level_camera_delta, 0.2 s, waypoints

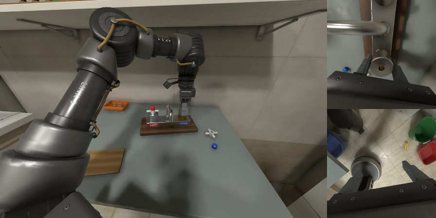R 502 249 18, 0 100 0, 86 0 -51, 110. L 98 272 469, 1 100 0, 10 0 100, 51. Base. Head 31 29. Camera 367, 0 49 87, 100 0 0

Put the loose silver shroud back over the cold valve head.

R500500500 L500505500500500500486 B500500500 E500500
